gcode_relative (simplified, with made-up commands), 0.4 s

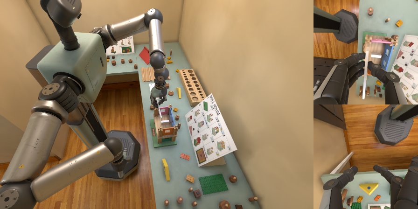R 299 -373 190, -1 0 -100, -26 97 1, 37, tips 0 -29 145, 23 102 129, 0 26 147, -23 101 131. L 453 -2 314, -6 -2 -100, 96 27 -6, 0, tips 0 11 144, 23 -7 146, 0 -7 147, -23 -7 147. Base. Camera 489 -596 1035, -4 63 -78, 100 9 2

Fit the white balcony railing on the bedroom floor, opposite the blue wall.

T1 G91 G1 X0.0 Y-0.1 Z0.0
T2 G91 G1 X-1.6 Y-2.5 Z-32.4 A0.2 B0.1 C-0.6 S0.0
